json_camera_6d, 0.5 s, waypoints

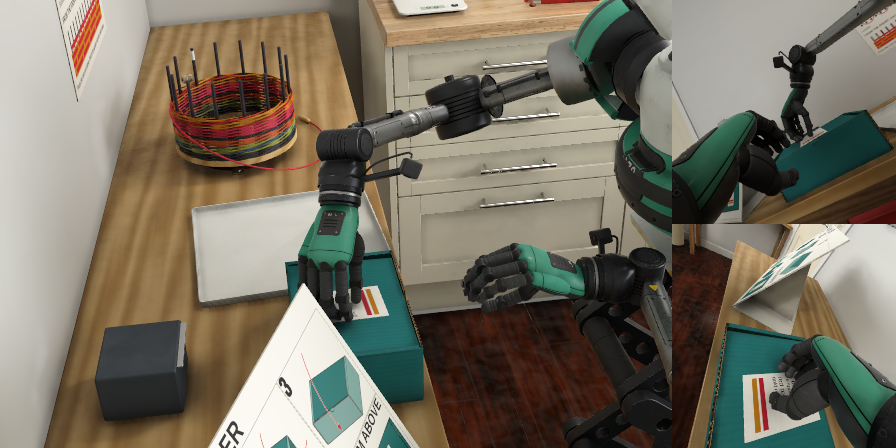R 19 111 1297, 16 89 43, -36 45 -81, 30, tips 15 24 124, 21 70 125, 4 68 125, -13 70 121, -28 73 109. L 203 99 1296, -79 52 33, 62 65 45, 32, tips 15 -24 125, 21 -70 126, 4 -70 125, -12 -71 121, -28 -73 109. Base. Camera 856, -6 -86 -51
{"right": {"position": [0.019, 0.111, 1.297], "rotation": [0.919, 0.024, -0.394, -0.361, 0.454, -0.815], "gripper": 0.030, "thumb": [0.015, 0.024, 0.124], "index": [0.021, 0.070, 0.125], "middle": [0.004, 0.068, 0.125], "ring": [-0.013, 0.070, 0.121], "little": [-0.028, 0.073, 0.109]}, "left": {"position": [0.203, 0.099, 1.296], "rotation": [-0.024, -0.553, 0.833, 0.617, 0.647, 0.448], "gripper": 0.032, "thumb": [0.015, -0.024, 0.125], "index": [0.021, -0.070, 0.126], "middle": [0.004, -0.070, 0.125], "ring": [-0.012, -0.071, 0.121], "little": [-0.028, -0.073, 0.109]}, "base": [0.000, 0.000, 0.000]}

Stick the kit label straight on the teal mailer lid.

{"right": {"position": [0.009, 0.119, 1.293], "rotation": [0.921, 0.017, -0.388, -0.352, 0.457, -0.816], "gripper": 0.035, "thumb": [0.016, 0.024, 0.125], "index": [0.021, 0.069, 0.125], "middle": [0.004, 0.076, 0.127], "ring": [-0.013, 0.071, 0.122], "little": [-0.027, 0.072, 0.109]}, "left": {"position": [0.201, 0.100, 1.296], "rotation": [-0.024, -0.554, 0.832, 0.618, 0.646, 0.448], "gripper": 0.031, "thumb": [0.015, -0.025, 0.125], "index": [0.021, -0.070, 0.126], "middle": [0.004, -0.069, 0.125], "ring": [-0.012, -0.070, 0.121], "little": [-0.028, -0.072, 0.109]}, "base": [0.000, 0.000, 0.000]}
